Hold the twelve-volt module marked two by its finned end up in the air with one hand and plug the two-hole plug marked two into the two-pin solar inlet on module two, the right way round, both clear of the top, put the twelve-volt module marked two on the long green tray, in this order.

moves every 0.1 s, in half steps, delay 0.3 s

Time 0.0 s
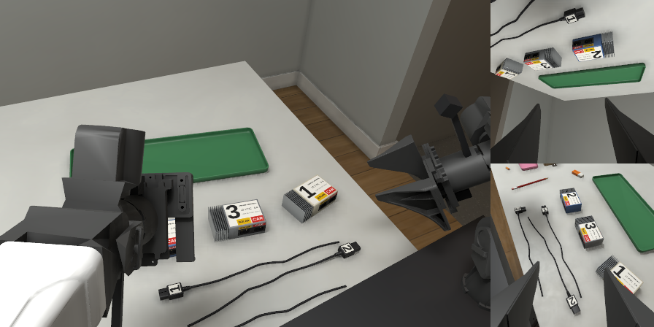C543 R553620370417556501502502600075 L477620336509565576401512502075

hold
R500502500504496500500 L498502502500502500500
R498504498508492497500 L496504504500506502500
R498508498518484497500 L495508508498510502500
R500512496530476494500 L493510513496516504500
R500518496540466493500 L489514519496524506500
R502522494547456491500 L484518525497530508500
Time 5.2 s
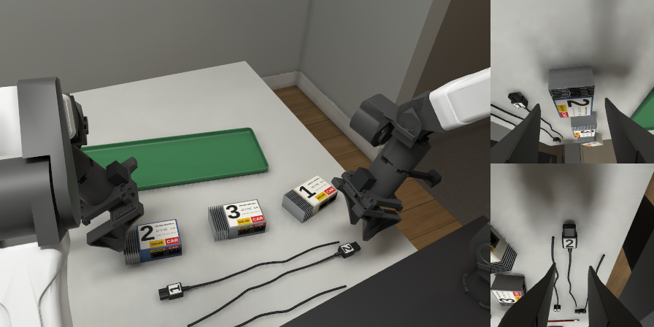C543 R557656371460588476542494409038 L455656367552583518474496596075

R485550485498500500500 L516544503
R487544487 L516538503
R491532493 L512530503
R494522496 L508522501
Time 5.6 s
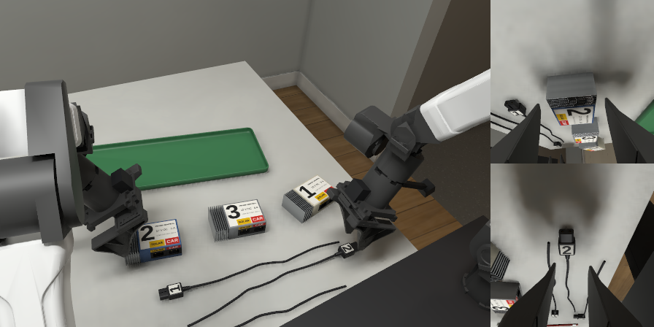C543 R555663369460588475542493410038 L457662368552583518475495597075

hold
hold
R503502488
hold
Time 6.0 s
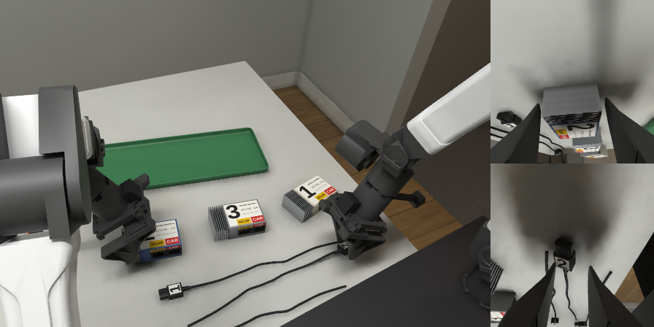C543 R553668369459588477542496409038 L459667368553583518475495597075

hold
hold
R503492492
R505484492
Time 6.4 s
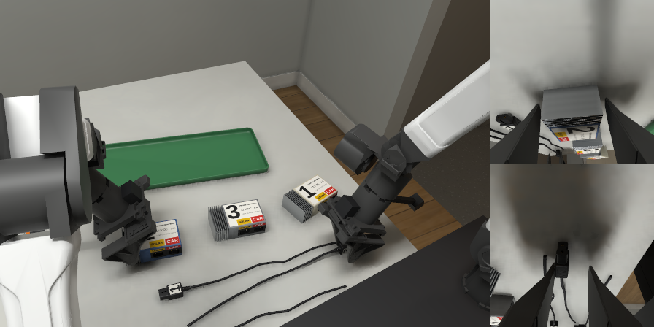C543 R553669368460588476542495410038 L459667368553583518475495597075

R509480489
R509482487
R509486485
R509490483
hold
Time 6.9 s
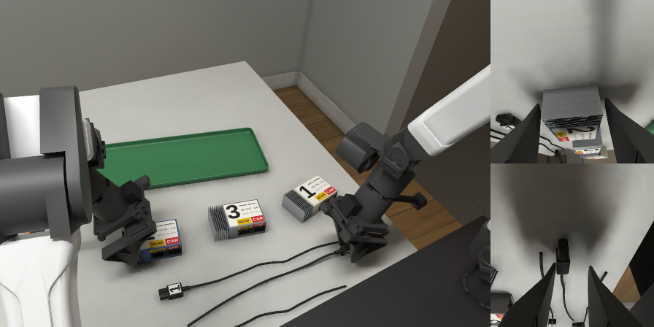C543 R554667368460588475542493409038 L459667368553583518475495597075

R503496492
hold
hold
hold
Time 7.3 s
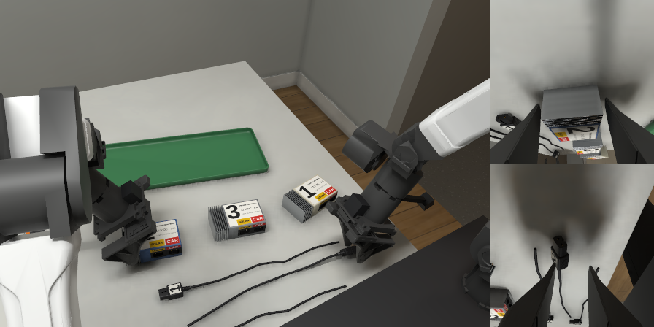C543 R556665366460588475542494410038 L459667368553583518475495597075

hold
hold
hold
R498506504504502500506
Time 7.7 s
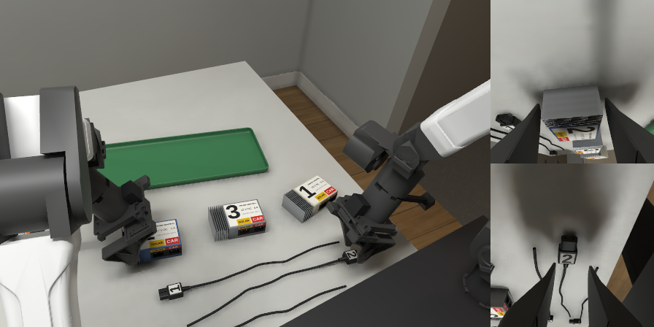C543 R556665365460588475542494410038 L459667368553583518475495597075

R497512510508504499500
R495520510508504499500
R494524504
R494522500
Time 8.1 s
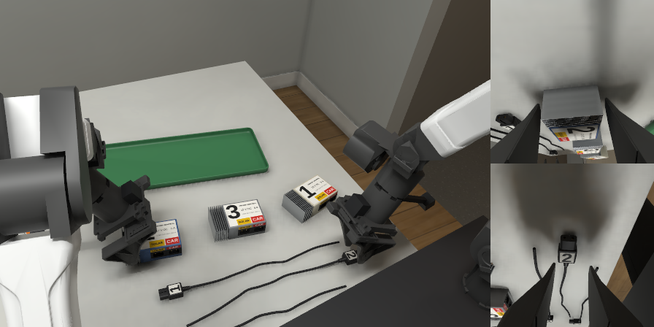C543 R556665366460588476542494409044 L459667368553583518475495597075

R496518498
hold
hold
R500502502
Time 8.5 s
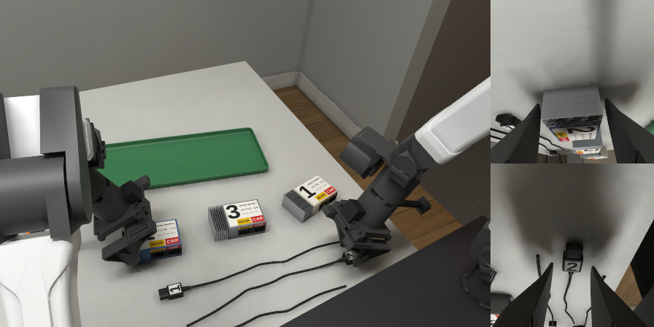C543 R555669367460589479541497409044 L459667368553583518475495597075

R500502502
R500502502502500500460 L500504498500500500460
R500500502502500500460 L500504498500500500460
R500500502502500500471 L502502500500500500460
L502502500498500500490
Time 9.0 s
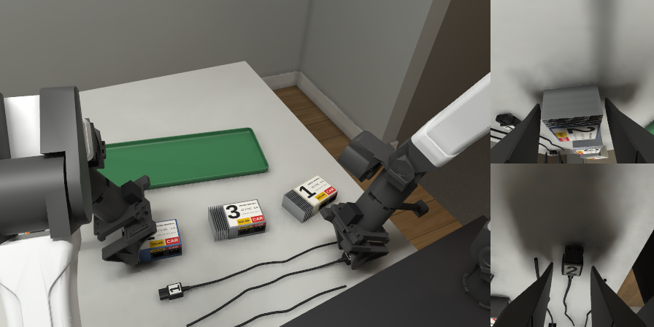C543 R554670366460589479541497409040 L459667368553583518475495597075

L500502498498500500490
L500502500500500500490
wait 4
R502492504 L498492498
R504480506500502500500 L494480496
R507464508498504500500 L492460495498496498500
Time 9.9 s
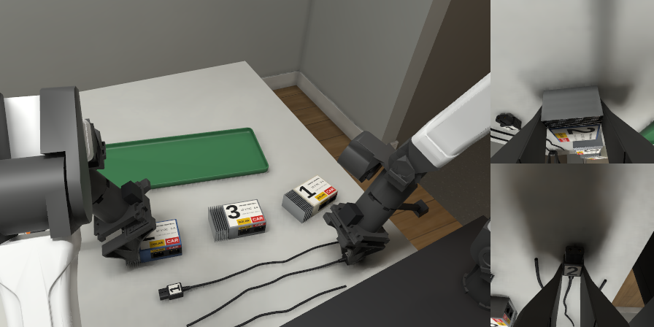C543 R554670367460589480541498409021 L459667368553583518475495597060

R505450512494506502500 L488444495496492496500
R497440516487512509500 L496436496489482491500
R485436521479522514500 L510434497481470485500
R472436524469532520500 L528438502472458478500
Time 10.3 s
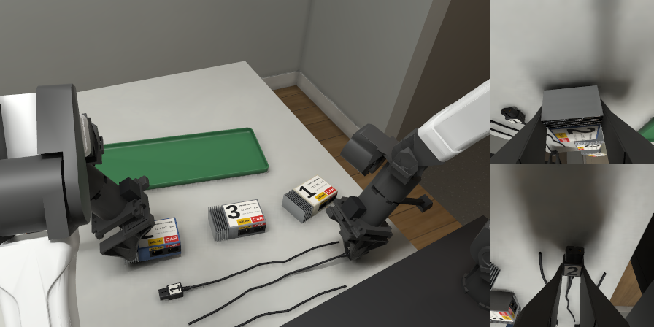C543 R555666368459589480539497408021 L457663367553583517474497596060

R458438529462540525500 L540444503466450474500
R448442532456544529500 L550448504460444471500
R442444534454548529500 L556450504456444469500
R440446534454550531500 L556450504454446469500
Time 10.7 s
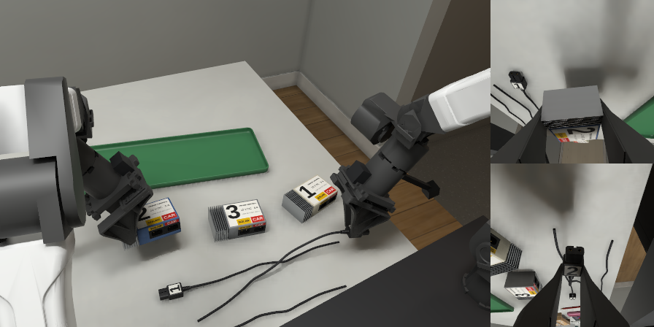C543 R551653373445579474522484404021 L460651367557581517452516586060

R440446536454550531500 L558450504454446469500
R443446538456548531500 L558448504452448469500
R445444540456546529500 L559446506450448470500
R447444538458544529500 L559446506448450470500
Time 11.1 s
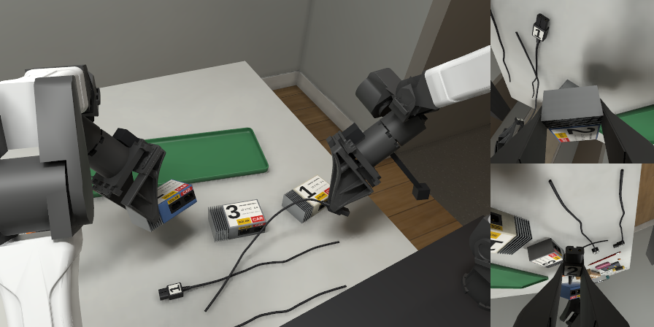C543 R540643379423559475497459409021 L469643368564575516431547556060

R450446536458542527500 L559444506446452470500
R454448531460540527500 L557444506446454470500
R454446531462540527500 L555442506444454470500
R456444531460540527500 L555440508444454470500
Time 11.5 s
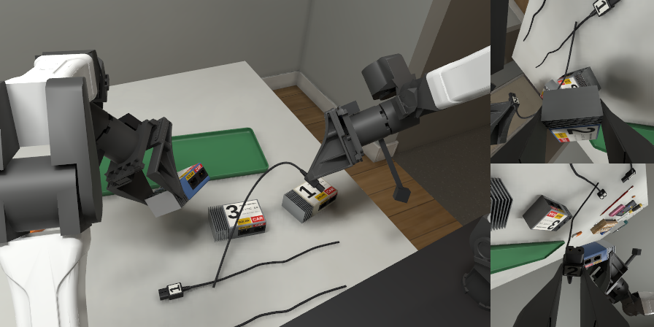C543 R531634387409539488482434427021 L479634368571569515429570513060

R456442535460542527500 L555438508442456472500
R457440537458544529500 L555440508440458472500
R457438537458546529500 L553440508438460472500
R462442533462542529500 L551440510438460472500
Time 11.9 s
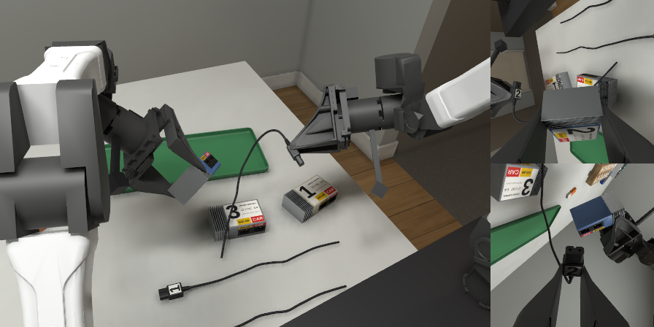C543 R523625392403524502479417448021 L487626370576563513442576473060

R468448528466536527500 L549436513438462472500
R477460522473528520500 L547436515436464473500
R485472515483518515500 L545436515436466473500
R493484509493510509500 L543440513442470476500
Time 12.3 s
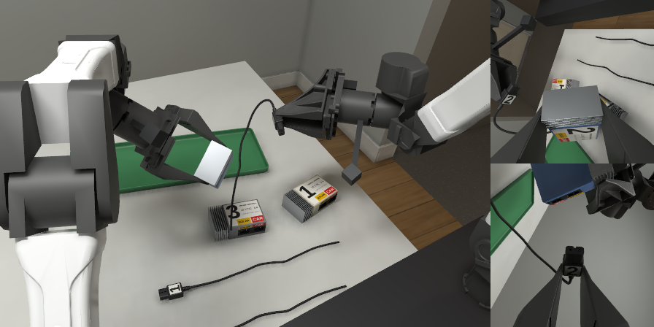C543 R515613399404509527485403480021 L497615372582556510467561428060

R496490504 L539448509448474480500
L529458506461480483500
L520468503473488486500
L514476501487494489500
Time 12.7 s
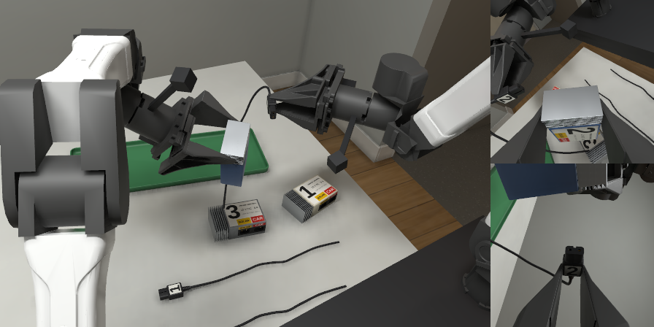C543 R513610401406505535490401488021 L504607374587549507490531406060

hold
hold
hold
R490502495498500502500
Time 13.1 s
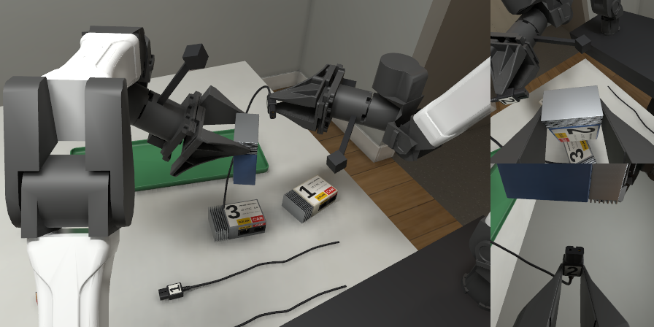C543 R513610401406505535490401488021 L507604375588547507497520402060

R481510489496498504500
R468520480494496506500
R460526473492496507500
R460524473494496506500
R468518478496496506500
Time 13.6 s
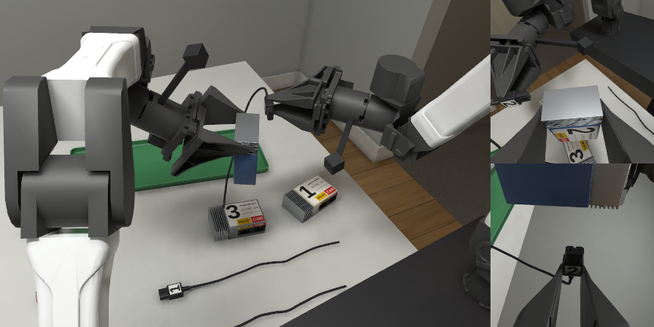C543 R511612400406505534491401490021 L507604375588547507497520402060

R481510487498498504500
hold
hold
hold
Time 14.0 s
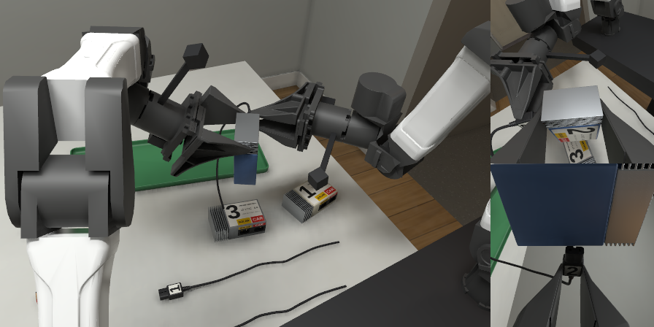C543 R505616395405503530495400493021 L507604375588547506497520402060

hold
hold
R500498498502502500500
R499498492504500496500 L502484502
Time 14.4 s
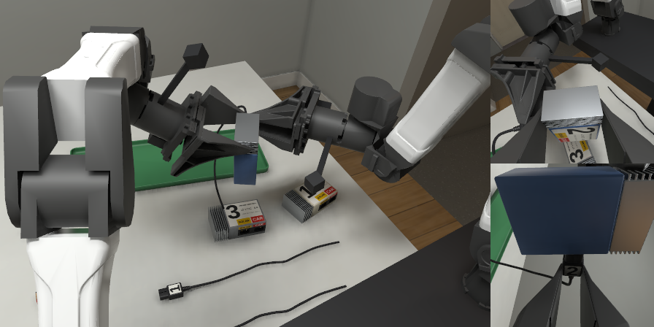C543 R504617394405503530495400494021 L507604375588547506497520402060

R501502480502494496500 L502482506505498492500
R498508470500488496500 L503478512509498491500
R496516474498490494500 L505476510511500489500
R494522478498490494500 L507470508513502487500
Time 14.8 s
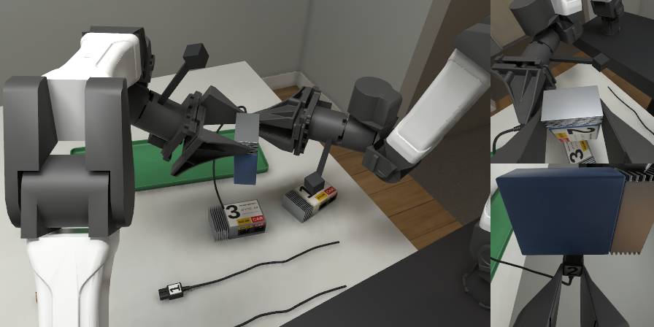C543 R504617393405504530493401492021 L506604375588547507497520402060

R495528480495490492500 L509464507515502485500
R495534482495492490500 L508460505515502483500
R499534482497498490500 L508460505515502481500
R501532482503506490500
